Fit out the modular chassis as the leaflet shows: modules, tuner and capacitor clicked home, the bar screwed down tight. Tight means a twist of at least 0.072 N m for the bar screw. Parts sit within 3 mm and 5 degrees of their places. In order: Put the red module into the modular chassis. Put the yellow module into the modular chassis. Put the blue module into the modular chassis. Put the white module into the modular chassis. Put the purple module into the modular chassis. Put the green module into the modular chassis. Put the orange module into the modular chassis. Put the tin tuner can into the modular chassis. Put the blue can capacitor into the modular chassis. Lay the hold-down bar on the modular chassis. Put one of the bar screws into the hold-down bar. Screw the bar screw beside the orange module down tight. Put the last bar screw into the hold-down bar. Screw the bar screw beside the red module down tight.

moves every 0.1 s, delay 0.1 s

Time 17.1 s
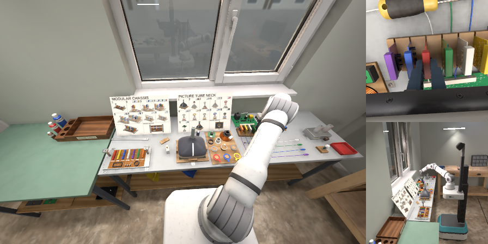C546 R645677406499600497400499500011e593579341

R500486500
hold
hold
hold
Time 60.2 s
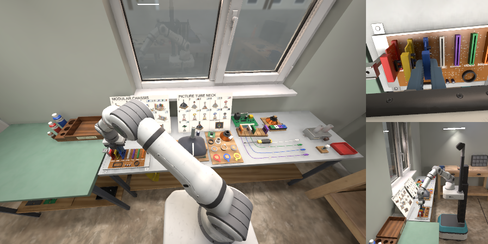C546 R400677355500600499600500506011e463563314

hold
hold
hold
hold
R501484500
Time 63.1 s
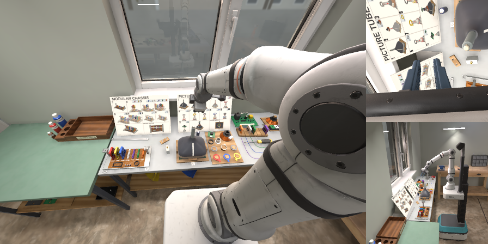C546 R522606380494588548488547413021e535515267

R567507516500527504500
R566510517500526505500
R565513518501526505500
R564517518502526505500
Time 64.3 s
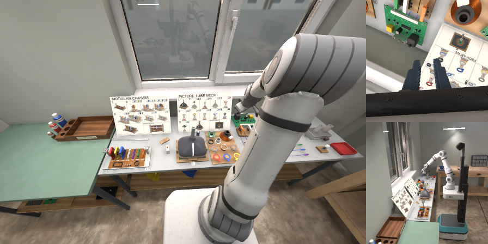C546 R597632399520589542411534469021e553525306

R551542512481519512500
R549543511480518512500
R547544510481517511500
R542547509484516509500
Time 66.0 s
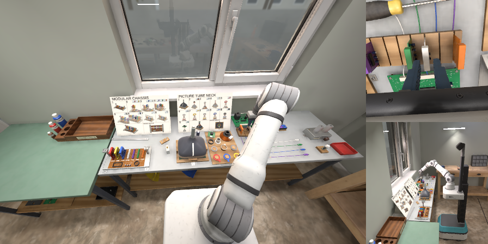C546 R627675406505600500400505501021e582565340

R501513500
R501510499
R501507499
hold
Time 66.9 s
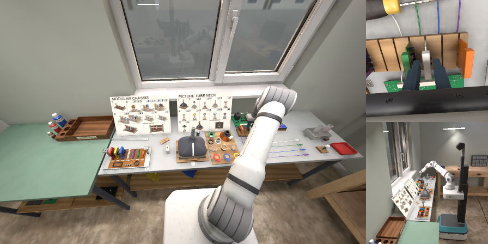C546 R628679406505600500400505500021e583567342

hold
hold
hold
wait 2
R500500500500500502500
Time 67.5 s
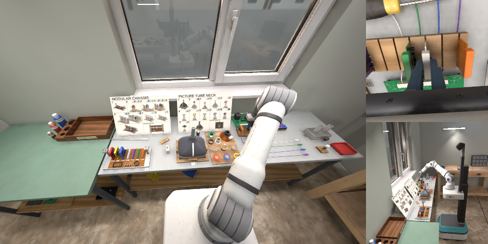C546 R628679406505600500400505500011e583567342

R501499500500500504500
R502496500500500504500
R502492500500500503500
R500487500
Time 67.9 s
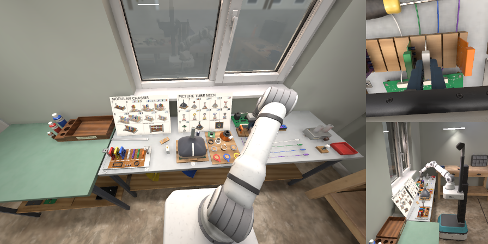C546 R628678406501600500400501500011e584568341

R500484500
R500487500
hold
hold
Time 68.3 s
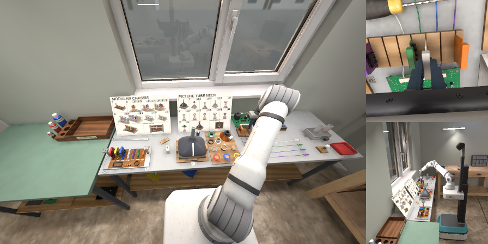C546 R628673406500600500400500500011e584566340

hold
R500486499
R499471499
R494454498502497499500
R486447496504493497500
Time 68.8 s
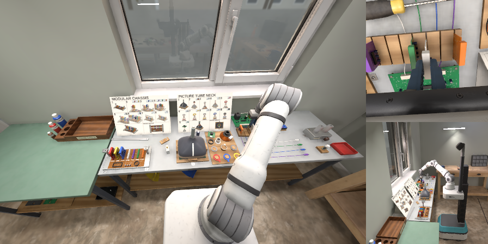C546 R628666406500600500400500500011e581560337

R475446493509489494500
R465451491513487491500
R458456490517485488500
R455459490519484486500
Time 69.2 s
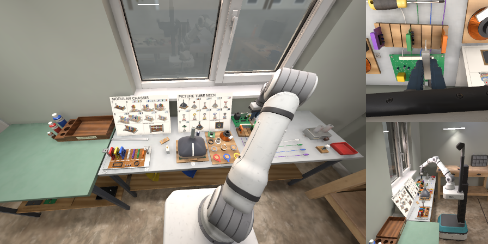C546 R617645403509598515402512485011e567538322

R453462489519482486500
R450464488516481487500
R448466487511481489500
R447468486506481491500
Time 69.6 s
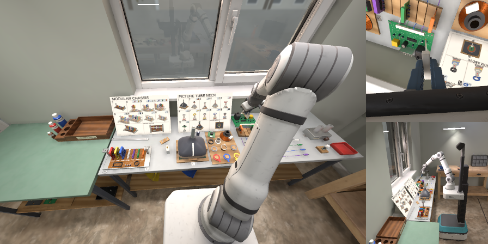C546 R598629399520588543413536467011e551523302

R445471485500480493500
R444473484497478494500
R442475484496477495500
R441477484496477495500
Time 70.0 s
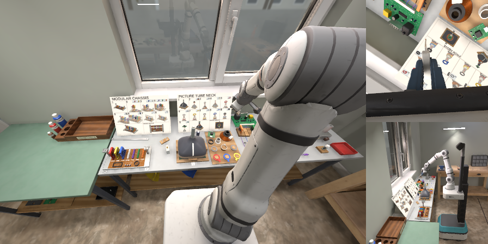C546 R575618392516586549430545444011e541517286

R440480484496477495500
R439482484496476495500
R438485484496475495500
R438487485497474495500
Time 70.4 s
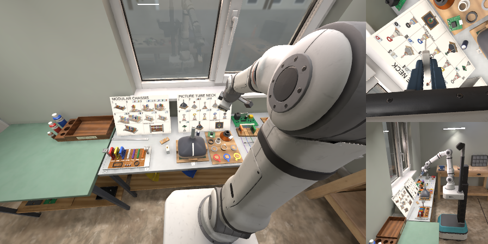C546 R551609386507587549456547423011e536515273

R437490486498474495500
R436492485499474495500
R435495485499474495500
R435497486499473496500
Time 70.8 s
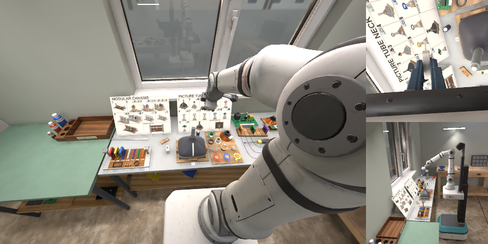C546 R525605379497588548490548413011e536515266

R435501487500473496500
R435504487501473496500
R435507487501474496500
R435509488501474496500
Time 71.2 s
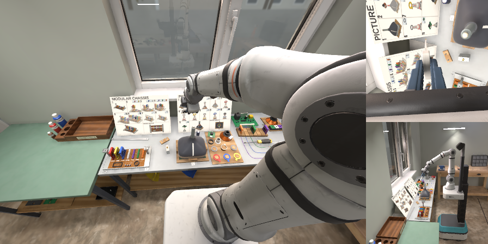C546 R499606374485588546526548416011e536515267

R435512489502474496500
R436515488503475496500
R437517489503475497500
R437519490504476497500
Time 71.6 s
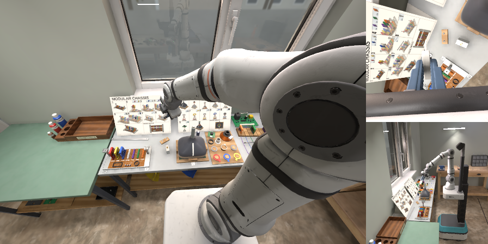C546 R473611368475587542556548433011e530516275

R438522491504477497500
R438525490504477496500
R440527491503478495500
R441530491501479494500
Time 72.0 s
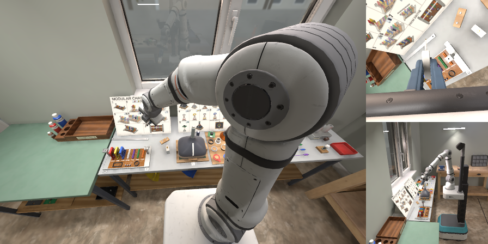C546 R449620364467587538577548458011e518518285

R443532490497480490500
R446535490493481486500
R450538490489482482500
R454542490487483480500
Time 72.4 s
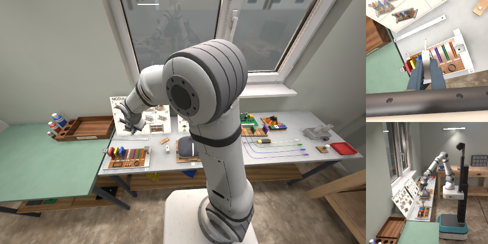C546 R427634360473593524592532479011e498527298

R459546490487483480500
R465550491488484483500
R476554494492487488500
R485555497495490492500
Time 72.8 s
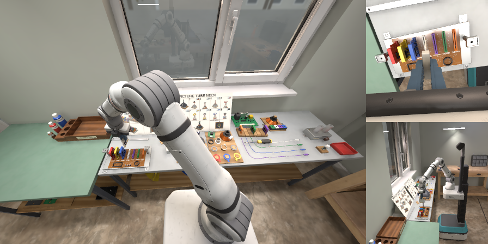C546 R411653356496600503600504499011e476546309

R493547499498494497500
R497535500
R501518500
R501505499500500500500
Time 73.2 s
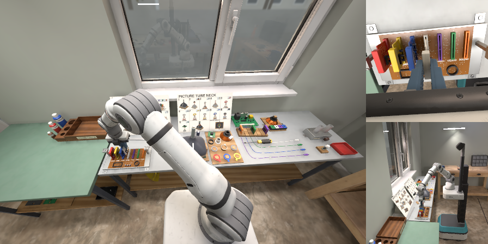C546 R408670355500600500600500506011e469555313

hold
R500499500
hold
R500502500
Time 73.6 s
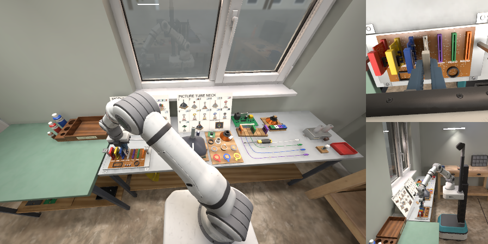C546 R408671355500600500600500506011e469555313

R499504500
R499506499
R499505500500499500500
R500505500
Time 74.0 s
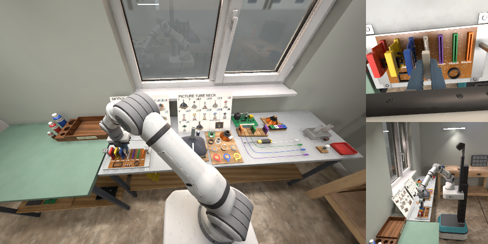C546 R408673355500600500600500507011e468557313

R500505500
R500506500
R500506500
R500507500
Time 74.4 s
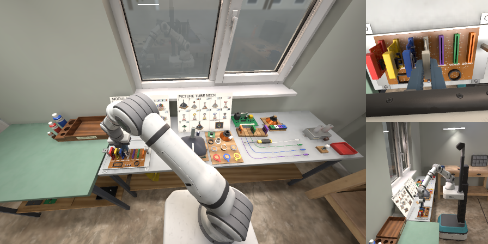C546 R408675355500600500600500507011e468558314

R500508500
R500509500
R500510500
R500512500
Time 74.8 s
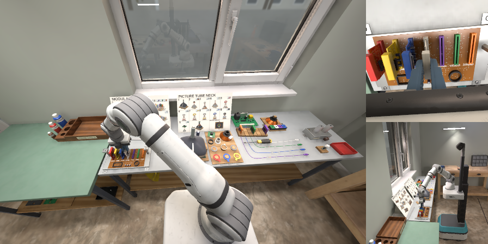C546 R407676356500600500600500507011e467559314

R500513500
R500500500
hold
hold
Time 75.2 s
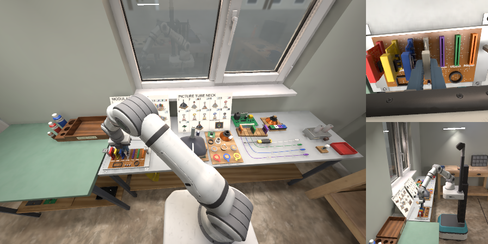C546 R408676355501600500600499507011e467558314

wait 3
R500499500
R501498500
R501497500
hold
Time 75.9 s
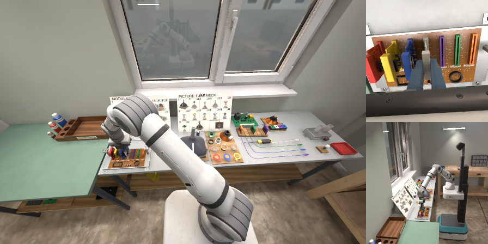C546 R408676355500600500600500507011e468558314

hold
R500499500500500500500
hold
hold
hold
R500500500
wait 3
R500500500500500500510
hold
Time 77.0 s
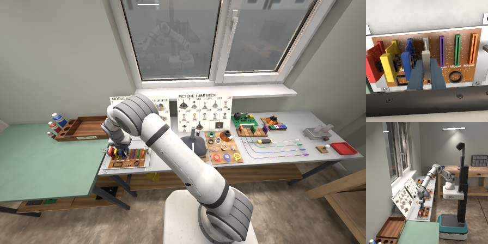C546 R408677355500600500600500507011e467558314

hold
hold
hold
hold
R500485500
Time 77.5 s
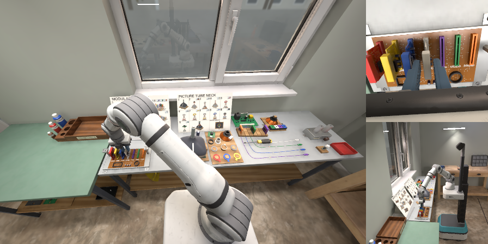C546 R408677355500600500600500507021e467559314

R503469500501501500500
R515456502503505502500
R530453504504509505500
R540453507507512510500
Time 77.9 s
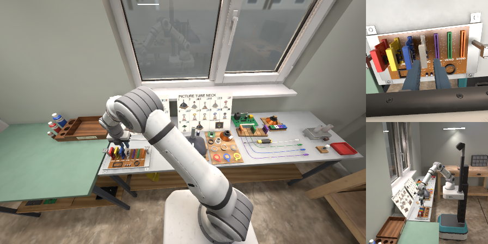C546 R414661356497600503600503501021e476547310

R545456508509514513500
R547460508512515516500
R548461510513515518500
R550461510513516518500
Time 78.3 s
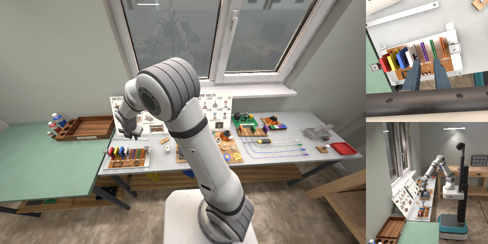C546 R432644360477595521595526483021e499528300

R551462510511517516500
R553465509507518511500
R555467509502519507500
R557469510499520505500
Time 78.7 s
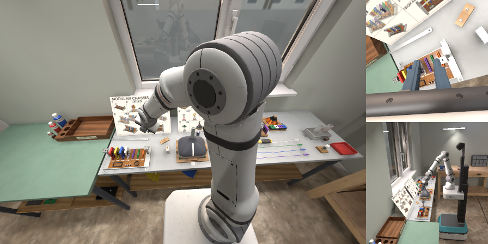C546 R454630364469587538582545464021e519519287

R558471510497520503500
R559473510496521502500
R560475510496522502500
R562477510497523502500
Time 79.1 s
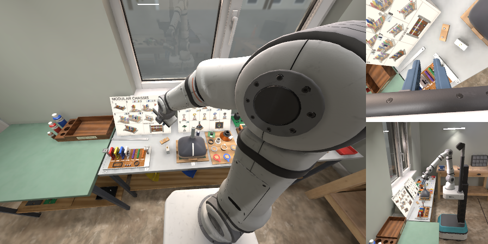C546 R477618368476587542565547441021e531516275

R563479510497523502500
R563481511497523503500
R564483512498524503500
R565486512498525503500
